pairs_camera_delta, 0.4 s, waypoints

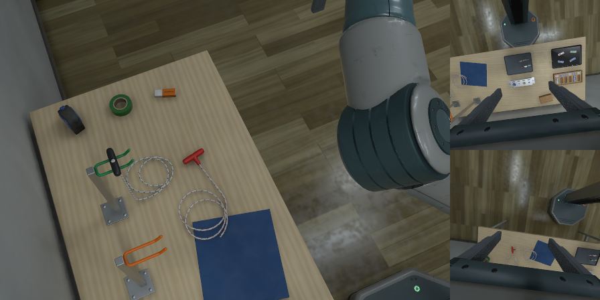R 205 -217 833, 1 43 90, 39 83 -40, 128. L 181 443 522, 1 43 90, 39 83 -40, 128. Camera 1911, -1 -43 -90

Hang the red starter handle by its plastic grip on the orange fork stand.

R: position x=-7 y=+4 z=+6 rotation rx=+0.0 ry=+0.7 rz=+1.4 grip=-3 | L: position x=+0 y=+0 z=+0
